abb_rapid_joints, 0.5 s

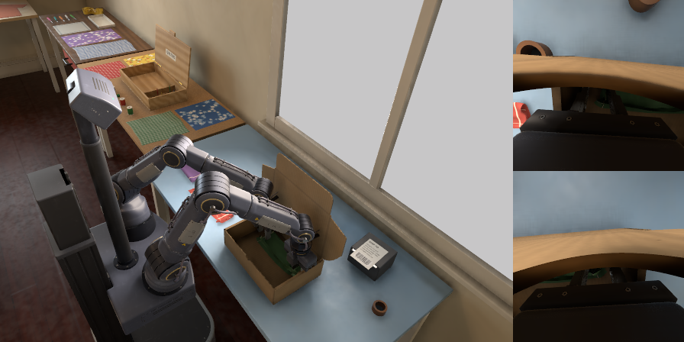R joints -2 20 -35 96 -4 52 -29, 434 -427 19, 9 0 -100, 0 -100 0, 36. L joints -58 65 -14 60 -5 68 52, 433 -224 18, 10 0 -100, 0 -100 0, 36. Torso joints 344. Base. Camera -158 -943 1070, 47 62 -63, 81 -58 3
T_ROB_R: MoveAbsJ [-1.7,20.5,-34.7,95.9,-3.7,52.0,-29.0], vmax, fine, tool0;
T_ROB_R: g_MoveTo 35.9;
T_ROB_L: MoveAbsJ [-58.1,64.9,-13.6,59.6,-5.0,68.2,52.4], vmax, fine, tool0;
T_ROB_L: g_MoveTo 35.8;
Set_torso [343.8];
Set_base [0.0,0.0,0.0];

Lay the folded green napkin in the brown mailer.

T_ROB_R: MoveAbsJ [-3.1,20.0,-35.1,92.8,-5.1,58.0,-27.6], vmax, fine, tool0;
T_ROB_L: MoveAbsJ [-57.0,64.8,-12.7,55.3,-4.0,74.1,51.3], vmax, fine, tool0;
Set_base [0.0,0.3,0.0];
